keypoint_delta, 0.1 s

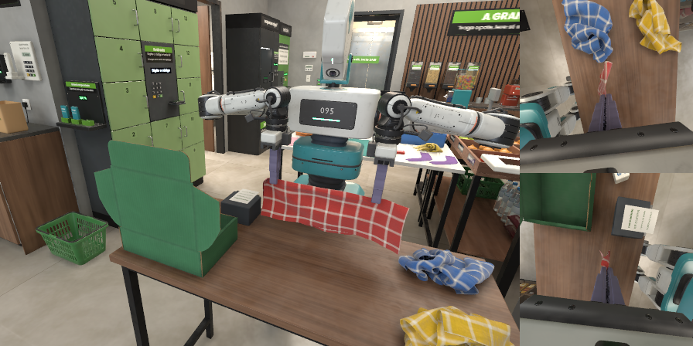R 54 349 838, 1 100 1, 41 -1 91, 3. L 338 348 714, 1 100 0, -40 0 -92, 2. Base. Camera 558, 1 36 93, 100 -2 0

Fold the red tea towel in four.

R500500500498500496501500504 L500500500502500504499500496 B500500500
